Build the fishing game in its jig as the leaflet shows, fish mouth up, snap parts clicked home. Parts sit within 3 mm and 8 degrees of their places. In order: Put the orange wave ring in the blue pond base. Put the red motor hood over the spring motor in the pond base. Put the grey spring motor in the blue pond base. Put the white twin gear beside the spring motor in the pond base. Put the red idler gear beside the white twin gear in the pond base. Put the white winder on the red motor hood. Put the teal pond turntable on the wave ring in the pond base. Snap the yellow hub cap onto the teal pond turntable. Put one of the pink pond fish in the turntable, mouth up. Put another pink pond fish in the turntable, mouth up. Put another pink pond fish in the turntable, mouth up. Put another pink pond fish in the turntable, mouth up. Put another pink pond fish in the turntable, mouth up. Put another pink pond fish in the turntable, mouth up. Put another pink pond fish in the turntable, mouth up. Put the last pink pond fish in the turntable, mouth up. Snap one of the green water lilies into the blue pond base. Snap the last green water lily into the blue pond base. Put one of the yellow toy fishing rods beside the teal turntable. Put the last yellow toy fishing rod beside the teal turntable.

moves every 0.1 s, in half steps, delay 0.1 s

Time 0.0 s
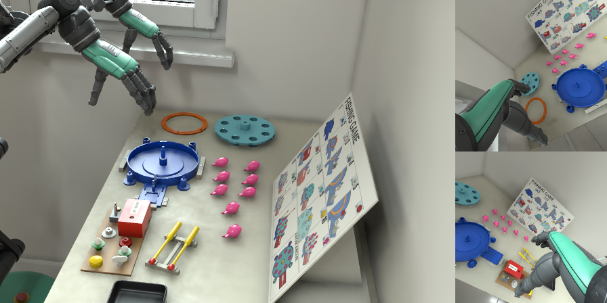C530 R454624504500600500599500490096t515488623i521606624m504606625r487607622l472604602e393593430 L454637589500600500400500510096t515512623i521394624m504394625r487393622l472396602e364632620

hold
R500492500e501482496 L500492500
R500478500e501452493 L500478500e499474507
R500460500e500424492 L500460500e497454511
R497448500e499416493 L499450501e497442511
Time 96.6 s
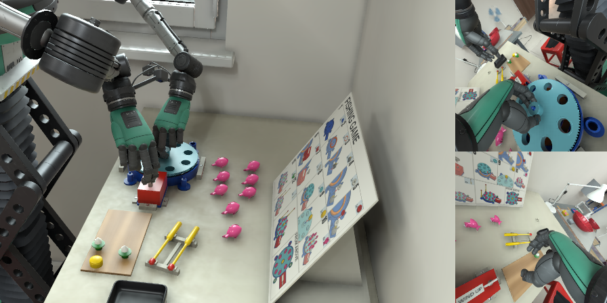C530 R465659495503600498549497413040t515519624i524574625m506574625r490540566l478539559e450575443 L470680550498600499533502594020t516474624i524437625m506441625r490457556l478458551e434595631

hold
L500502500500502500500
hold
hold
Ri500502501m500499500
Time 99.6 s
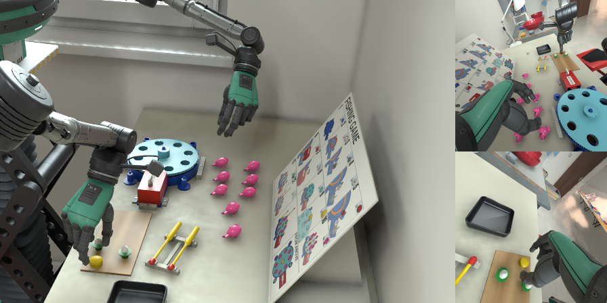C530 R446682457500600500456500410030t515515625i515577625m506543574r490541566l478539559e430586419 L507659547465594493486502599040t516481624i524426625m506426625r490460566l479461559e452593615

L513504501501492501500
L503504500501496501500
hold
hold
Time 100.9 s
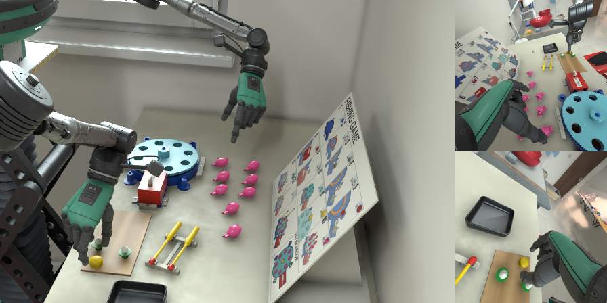C530 R446682457500600500457500410030t515516625i515578625m506543574r490540566l478539559e430586419 L509660547463593492480501598071t515511623i516394624m506456577r490460566l479461560e454593612

hold
hold
hold
hold
L500500500
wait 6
R499510501t500506500i500495500 L497500506t499489501i499512502
R496522501501502499500 L494506511t499484501i499518502
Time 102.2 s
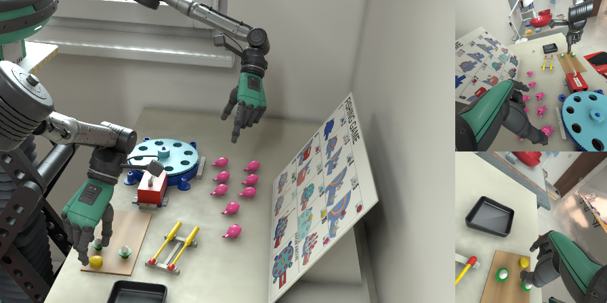C530 R446682457500600500457500410030t515516625i515578625m506543574r490540566l478539559e430586419 L509659547463593492480501598072t516512623i516394623m506456575r490460566l479461560e454593612

R496528501i500495500 L492534520500498500500t500484501i500517501
R499526501t500505500i500495500 L489568526500496500500t500486500i500513500
R499516501i500495500 L489588528500496500500
Rt500505500i500495500 L490586524500496497500t500494500i500505500m500500499r500500499l500500499
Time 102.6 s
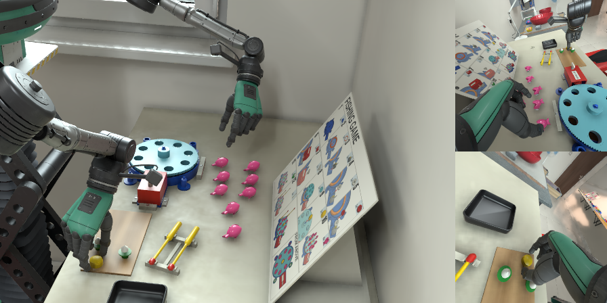C530 R446687458500600500456501410019t515523625i515571626m506543574r490540567l478539559e430589421 L507669551463593491479501598040t515491624i515416625m506456575r490460566l479461560e452596612

Rt500505500i500495500 L493566516t500499500r500500499l501500500
Rt499505500i499495500 L494542509500498500500t500496500i500504500r501500500
Rt500506500i500494500 L499518501r500500501l500500501
Rt499507499i500492499 L500508500t500499500i500502500
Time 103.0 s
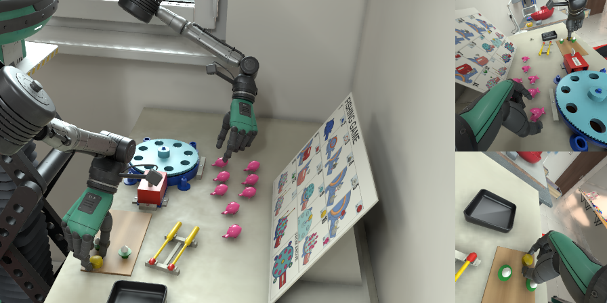C530 R446687458501600501456501410016t515525625i515569626m506543574r490540566l478539559e430589421 L506681554464593490477501597035t515488624i515420625m506456574r490460566l479461559e451601608

Rt500508499i501491499 Lt501495500i501506500m500500499r500500499l500500499
R500500500t500508499i501491499 Lt500499500i500501500m500500501r500500499l501500500
R500488503t501504499i501494498r500500499 Lt500495500i500505500m500500499r500500499l500500499
R501472507500502500500t501507498i501490497m500500498r500500498l501500499 Lt500501500i500498500m500500501r500500501l500500501
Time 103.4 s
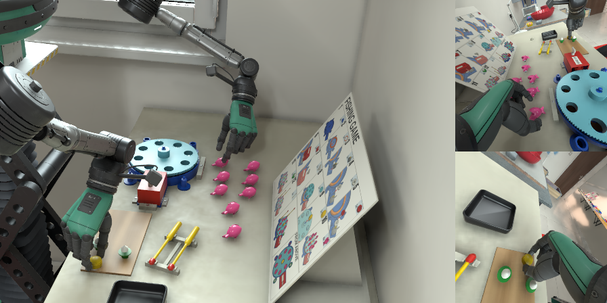C530 R446687458500600500456500410010t515529625i515566627m506543574r490540566l478539559e430589421 L506682554464593490477501597028t515483624i515424625m506456574r490460566l479461559e451601607

R507446524500514500500t501509497i501490497m501500497r500500497l501500497 Li500498500
R513428549500530500500t500507498i500494499r500500497
R520432582501546501500i500495499m500500497r500500497l500500498
R528446606501556501500i501494498m500500497r500500497l500501498
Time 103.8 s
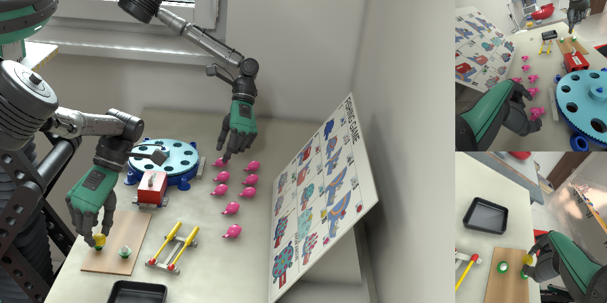C530 R447677463501600500447501415010t515529625i515564626m507543571r490540564l479539557e431587421 L506682554464593490477501597029t515484624i515423625m506456574r490460567l479461560e451601607

R531462620500562500500t500507498i501492498m500500497
R531474623500562500500t500508498m500500497r500501498l500501498
R531482623501562501500t501509498i502491498m500500497r500501498l500501498
R532488624501562501500t501510498i502490498m500500497r500501497l500501498
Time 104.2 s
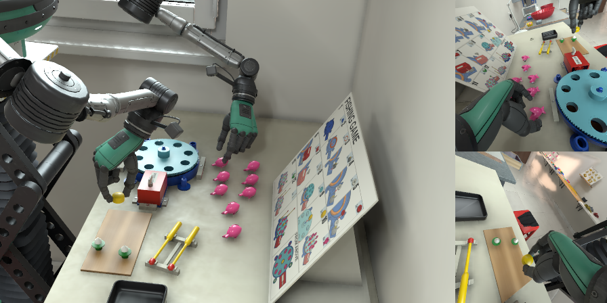C530 R454668490501600500414501450010t515529624i515564626m507544567r490541560l478541554e439591434 L506682554464593490477501597030t515484624i515423625m506456574r490460567l479461560e451601607

R532492624500564500500l500501498
R534494626501564499500i501490497m500501498r500501498
R534496626501562499500r500501498l500500499
R532498624501562499500
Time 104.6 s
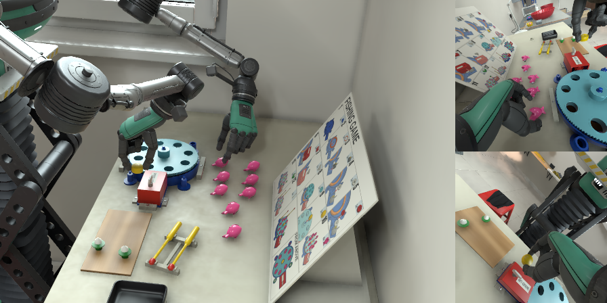C530 R461666516500600500400500493010t515529625i516564626m507544564r490542557l478542552e444596451 L506682554464593490477501597030t515484624i515423625m506456574r490460567l479461560e451601607

R532498624501562499500
R533498623503562497500
R531504614501558496500e503492571
R528514597500552497500e502488564
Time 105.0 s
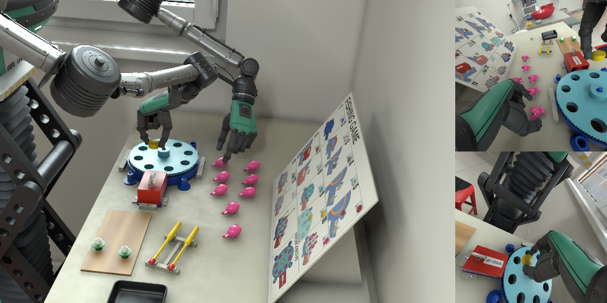C530 R467665541500600500407499536010t515529625i515564626m507545564r490542556l478542552e445598469 L506682554464593490477501597030t515484624i515423625m506456574r490460567l479461560e451601607

R519522561500538497500e499496541
R510528527503524497500e494506514
R503522506e494508500
R501512499501504499500t501507498i501494498r499501500
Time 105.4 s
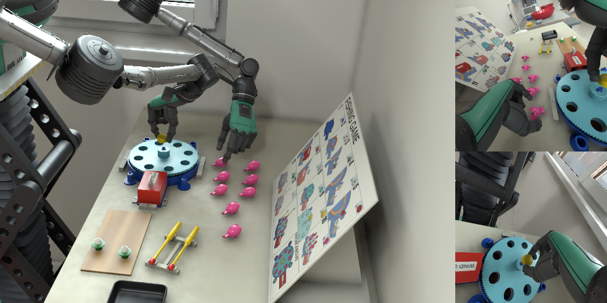C530 R470670553500600500418500558010t515529625i515564626m507545564r490542556l478542552e445597479 L506682554464593490477501597030t515484624i515423625m506456574r490460567l479461560e451601607

Rt501506499i500496499m500500501r500500501l501499501
Rm500499503r500500502l501499502
Rr500499503l501499502
R500500500i501494499m500500503
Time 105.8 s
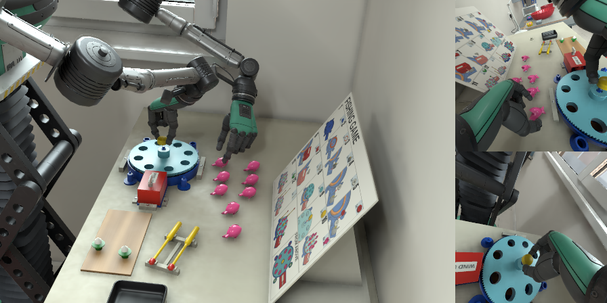C530 R470671552500600500419500558010t515529625i515565626m507544566r490542558l479541553e444598479 L506682554464593490477501597030t515484624i515423625m506456574r490460567l479461560e451601607

hold
R503504500
R504510501499500501500
R504514501
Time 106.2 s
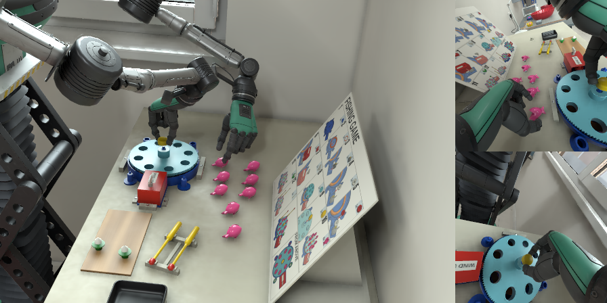C530 R471671552500600500419500558010t515529625i515565626m507544568r490541560l479540554e444598479 L506682554464593490477501597030t515484624i515423625m506456574r490460567l479461560e451601607

R501512501497500500500
R500508500
R500502497500500500500
hold
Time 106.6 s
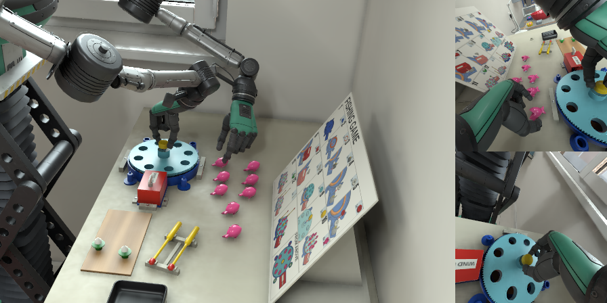C530 R471674553500600499419501558010t515529625i515565626m507544568r490541560l479540554e444597482 L506682554464593490477501597030t515484624i515423625m506456574r490460567l479461560e451601607

R501500499
R501500504
hold
R499500501
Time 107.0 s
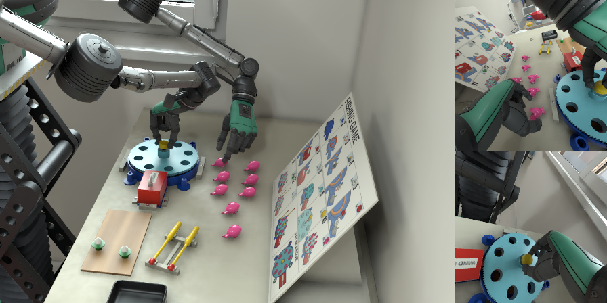C530 R471674553500600499419500558010t516529625i515565626m507544568r490541560l479540554e444597482 L506682554464593490477501597030t515484624i515423625m506456574r490460567l479461560e451601607

R496500501
R496502499
hold
R500502497
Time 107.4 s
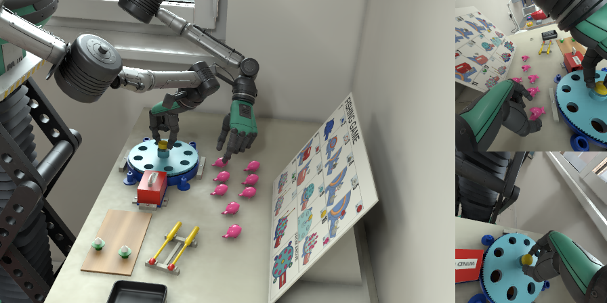C530 R471674553500600499419500558010t516529625i515565626m507544568r490541560l479540554e443598482 L506682554464593490477501597030t515484624i515423625m506456574r490460567l479461560e451601607

R501502499
hold
R500502500
hold
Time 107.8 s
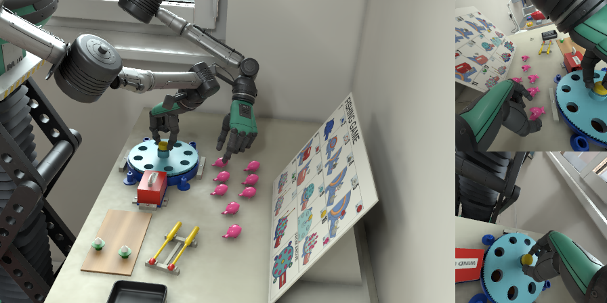C530 R471674553500600499419500558010t516529625i515565626m507544568r490541560l479540554e443598482 L506682554464593490477501597030t515484624i515423625m506456574r490460567l479461560e451601607

R500500500t499506498r500500501l500500501
Rt499504499i500495499
R500500500t500501500i500498500r499500500
Rt501499500i500501500r500500499l500500499
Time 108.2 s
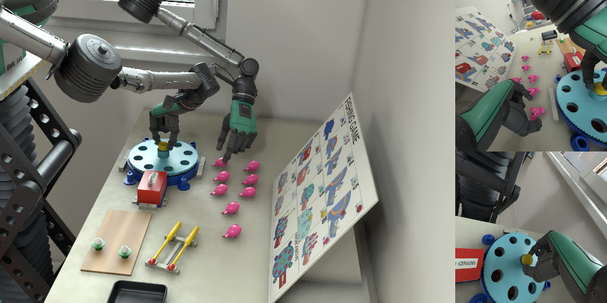C530 R471675553500600499419500558010t515529625i515565626m507544568r490541560l478540555e443598483 L506682554464593490477501597030t515484624i515423625m506456574r490460567l479461560e451601607

Rt500499500i500501500
R500496500t500498500i500502500
R500486500t500497500i500502500
R500476500t500495500i500505500m500500501r500500501l501500501
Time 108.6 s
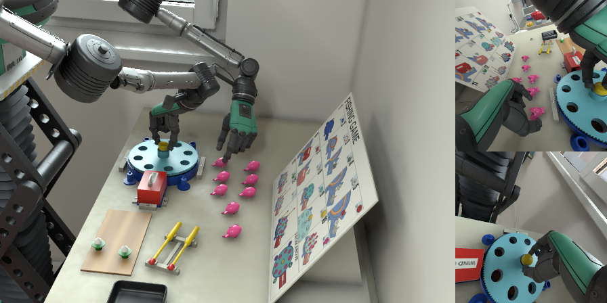C530 R471674553500600499419500558013t515527625i515567626m507544568r490541559l478540554e443598483 L506682554464593490477501597030t515484624i515423625m506456574r490460567l479461560e451601607

R500474500t500495500m500500502r500500502l500500502
R500478500i500503499l500500503
R500486500i500500499m499500502r500500502l500500503
Rm499499504r500500502
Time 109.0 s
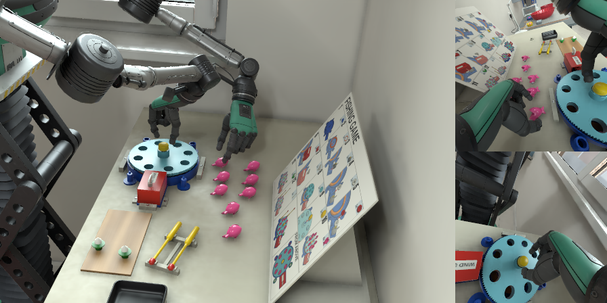C530 R471670553500600499419500558021t515522625i515572626m507544570r490541561l478540556e445597480 L506682554464593490477501597030t515484624i515423625m506456574r490460567l479461560e451601607

Rr500500502l500500502
Rm500500502r500500502
Rt500505500i500497500m500500502r500499503l501499502
R499500501501500499500t500507500i500495500
R497500503
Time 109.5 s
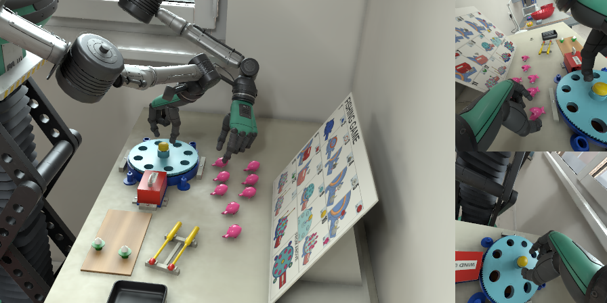C530 R471669553500600499419500558019t515523625i515571625m506543573r490541565l478540559e445597480 L506682554464593490477501597030t515484624i515423625m506456574r490460567l479461560e451601607

R497500503501500499500t500506500i500495500
Rt500505500i500495500
Rt500506500i500495500
Rt499506500i500495500
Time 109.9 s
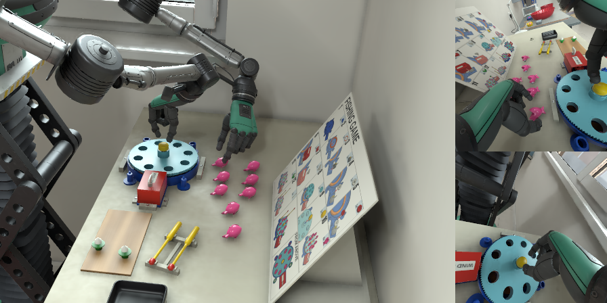C530 R471669553501600500419501558008t515531625i515565626m506543574r490540566l479539560e445597479 L506682554464593490477501597030t515484624i515423625m506456574r490460567l479461560e451601607

Rt500506500i501495500
Rt500506500i501495500
Rt500506500i500495500
Rt500505499i500495500
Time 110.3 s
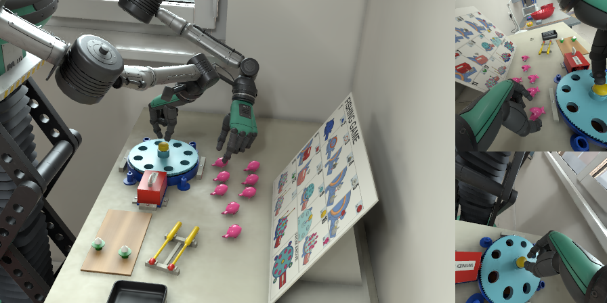C530 R471669553501600500419500558000t515538625i516559626m506543574r490540566l479539560e445597479 L506682554464593490477501597030t515484624i515423625m506456574r490460567l479461560e451601607

R499502499i500494500
R499504499
R500508500t500507498i501493497m500500499r500500499l500500499
R500510500t501515495i502486494m500500497r500500497l500500497
